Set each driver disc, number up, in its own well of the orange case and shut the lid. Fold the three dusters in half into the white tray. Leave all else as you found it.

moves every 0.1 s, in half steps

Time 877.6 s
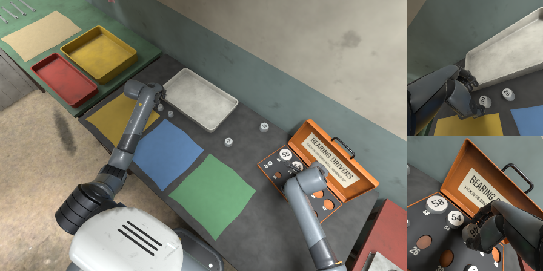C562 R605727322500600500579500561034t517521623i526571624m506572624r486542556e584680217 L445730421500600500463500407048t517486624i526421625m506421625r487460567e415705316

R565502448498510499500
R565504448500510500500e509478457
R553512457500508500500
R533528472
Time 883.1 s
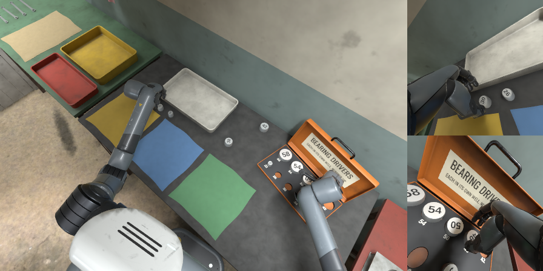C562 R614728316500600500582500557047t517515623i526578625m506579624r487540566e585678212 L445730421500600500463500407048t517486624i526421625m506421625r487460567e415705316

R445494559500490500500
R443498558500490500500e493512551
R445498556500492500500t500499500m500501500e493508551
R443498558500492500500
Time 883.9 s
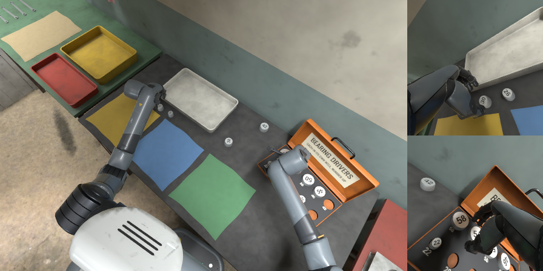C562 R590727342501600500574500567049t517514623i526579625m506580624r487540566e580684235 L445730421500600500464500407048t517486624i526421625m506421625r487460567e415705316

R450498563502490501500e481496558
R452498566502490501500
R458498568500490500500
R466498571501492498500
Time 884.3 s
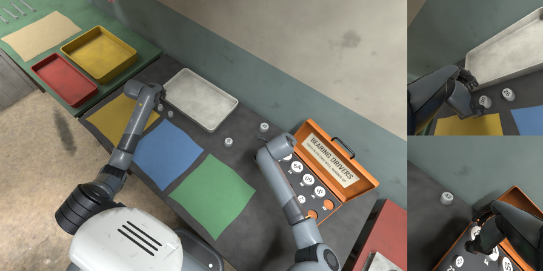C562 R580727357500600500569501573049t517514623i527580625m506580624r487540566e574683249 L445730421500600500464500407048t517486624i526421625m506421625r487460567e415705316

R472500576501492498500
R478498578501492498500
R484500577500494500500
R490500579502494501500
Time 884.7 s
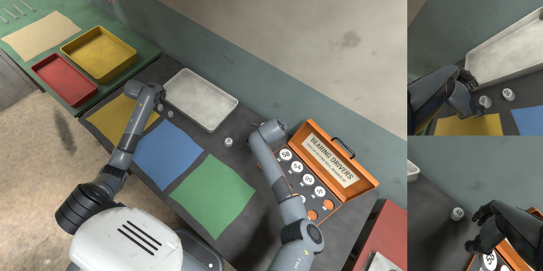C562 R575728373500600499565501576049t517514623i527580625m506580624r487540566e565678265 L445730421500600500464500407048t517486624i526421625m506421625r487460567e415705316

R491502580503492500500
R492518569501494498500
R495534555501496498500e424466561
R499542532e439476540
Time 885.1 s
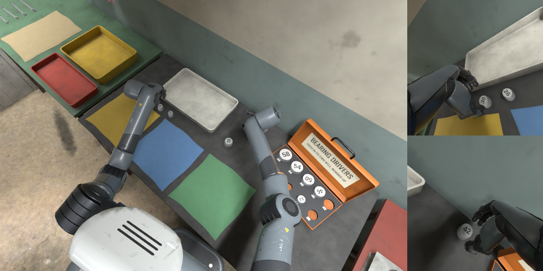C562 R573732389500600499561501579049t517514623i527580625m506580624r487540566e550671280 L445730421500600500464500407048t517486624i526421625m506421625r487460567e415705316

R505542511503498500500
R503534500
R501520498
R502510501
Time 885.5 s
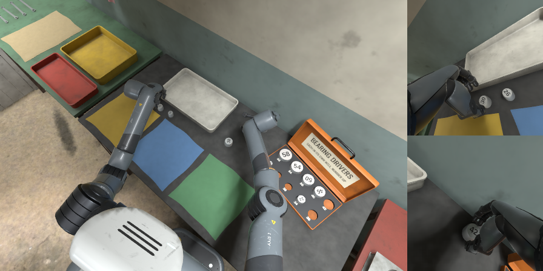C562 R573739390500600500560500580049t517514623i527580625m506580624r487540566e542670283 L445730421500600500463500407048t517486624i526421625m506421625r487460567e415705316

hold
hold
R501500498
Rt500506500i499495500m500495500
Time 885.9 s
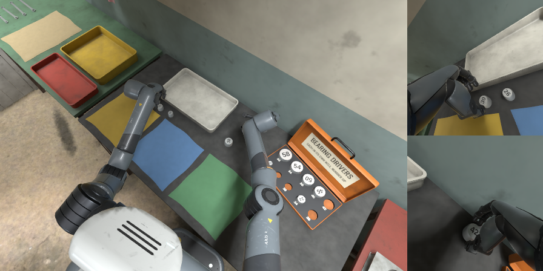C562 R573739390500600500560500580049t517514623i527580625m506580624r487540566e540670284 L445730421500600500463500407048t517486624i526421625m506421625r487460567e415705316

Rt500511500i499489500m500489500
Rt500511500i499488500m500489500
Rt501505500i500498500m500498500
Rt501512497i500496498m500496498r500500497
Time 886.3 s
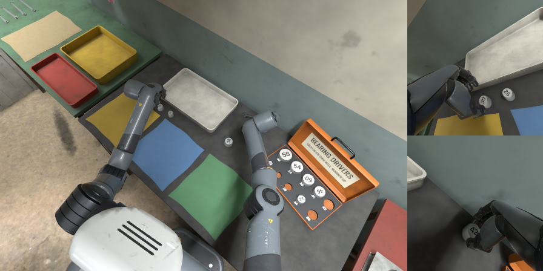C562 R573739390500600500561500580034t516521624i526572625m506571625r487540566e540670284 L445730421500600500463500407048t517486624i526421625m506421625r487460567e415705316

Rt502521494i499492497m500493496
Rt502521494i499489498m500491497r500500497
Rt501518495m500491497r500500497
Rt501513497i499491498m500492498r500500497
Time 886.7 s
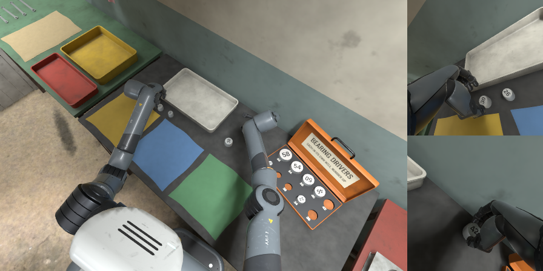C562 R573739390500600500561500580031t517525623i526573625m506572624r487540563e540670284 L445730421500600500463500407048t517486624i526421625m506421625r487460567e415705316

Ri499491498
Rr500500497
R500496500
R498488499
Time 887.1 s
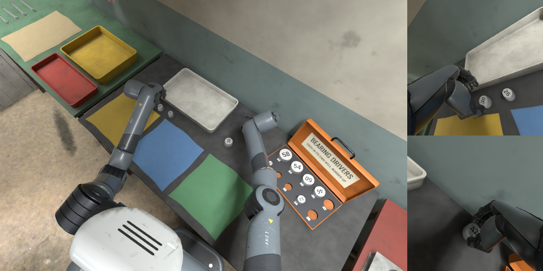C562 R573739390500600500561500580031t516524623i526572624m506571624r487540559e541670284 L445730421500600500463500407048t517486624i526421625m506421625r487460567e415705316

R498476499r500501498
R501462498
R501456486500502500500
R501456461t502517496i499491498r500501499e575526451
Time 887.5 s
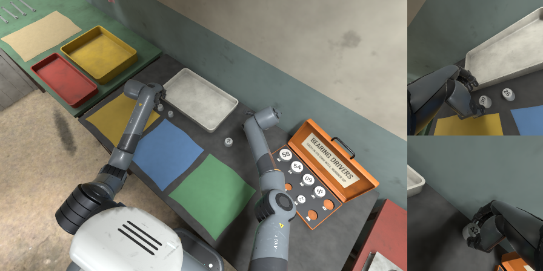C562 R573732389500600500561500579031t516524623i526572624m506571624r487541558e550671280 L445730421500600500463500407048t517486624i526421625m506421625r487460567e415705316

R506464440500504500500t502520495i499489498m500491498e576538436
R511480424t502521494m500490497r500501499
R508492417499504502500t502522494i499487498m500489497r500501499
R509498415499506502500i499487497
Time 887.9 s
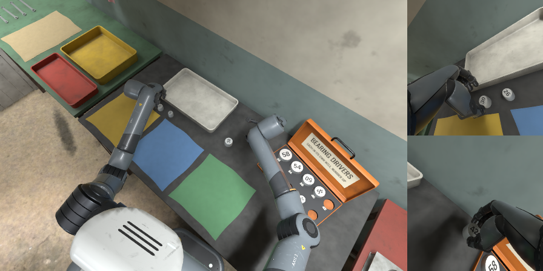C562 R575727374501600501563499578031t516524623i526572625m506571624r486542557e566679264 L445730421500600500463500407048t517486624i526421625m506421625r487460567e415706316

R513500418499506502500
R519500420499504502500
R527500421499504502500
R535502424497504500500e533504430
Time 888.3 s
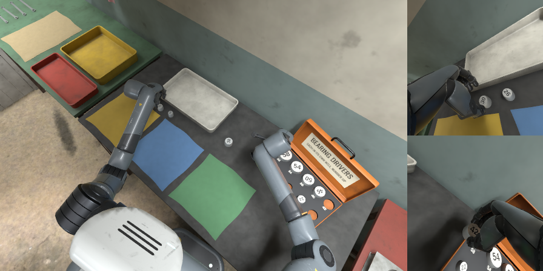C562 R579726356501600501566499575030t516524623i526571625m506570624r486543556e574684248 L445730421500600500463500407048t517486624i526421625m506421625r487460567e415706316

R543502427497504500500e532498432
R548502431499506502500e528498434
R551504433e524496436
R553502437499504502500
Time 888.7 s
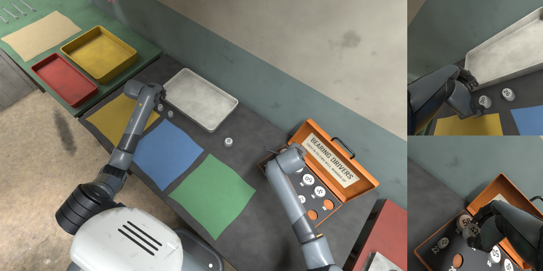C562 R588727341501600501568499573030t516524623i526571625m506570624r486543556e580684233 L445730421500600500463500407048t517486624i526421625m506421625r487460567e415706316

R555502438499504502500
R557502438499504502500
R556502439500504500500
R557502438498504499500
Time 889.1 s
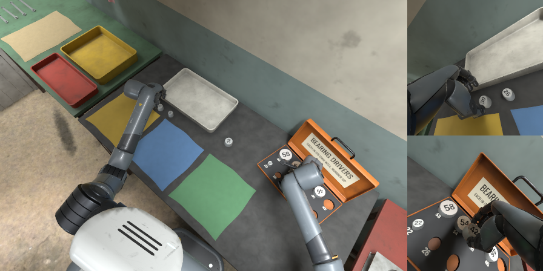C562 R601727327500600500571500571030t516524623i526571625m506570624r486543556e584681219 L445730421500600500463500407048t517486624i526421625m506421625r487460567e415706316

R556500439498504499500e513474445
R557500438499504502500
R557502438499504502500
R557502438500504500500
